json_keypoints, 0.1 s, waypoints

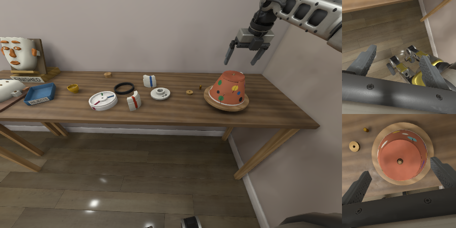R 597 -409 232, 27 -5 -96, -20 -98 -1, 110. L 255 222 400, 30 -44 -85, -66 -74 14, 80. Base. Head -10 44. Camera 121 -14 428, 71 -13 -69, -17 -98 0
{"right": {"points": [565.0, -403.3, 347.5, 610.1, -345.3, 232.5, 584.6, -472.4, 231.5]}, "left": {"points": [218.9, 274.4, 501.6, 222.3, 185.3, 407.0, 288.4, 258.9, 392.8]}, "base": [0.0, 0.0, 0.000], "head": [-0.175, 0.768]}

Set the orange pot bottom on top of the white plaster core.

{"right": {"points": [554.2, -402.4, 386.5, 599.1, -344.4, 271.5, 573.6, -471.5, 270.5]}, "left": {"points": [219.3, 273.4, 501.1, 222.7, 184.3, 406.5, 288.8, 258.0, 392.3]}, "base": [0.3, 0.1, 0.000], "head": [-0.175, 0.753]}
